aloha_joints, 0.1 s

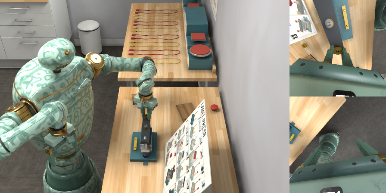R joints 126 64 -85 124 -115 137 -167, 360 -278 1143, 0 0 -100, 0 -100 0, 110. L joints 66 58 -54 128 131 -135 -155, 391 256 958, 0 0 -100, -100 -2 0, 25. Torso joints 299. Base. Camera 1171 -887 2147, -45 65 -61, 84 55 -3
[1.155, 1.007, -0.946, 2.238, 2.284, -2.350, -2.700, 0.23, 2.194, 1.123, -1.480, 2.160, -1.999, 2.386, -2.922, 1.00, 0.299, 0.000, 0.000, 0.000]

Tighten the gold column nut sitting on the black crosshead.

[1.132, 0.999, -0.918, 2.239, 2.298, -2.379, -2.857, 0.00, 2.193, 1.123, -1.480, 2.162, -1.999, 2.386, -2.921, 1.00, 0.299, 0.000, 0.000, 0.000]
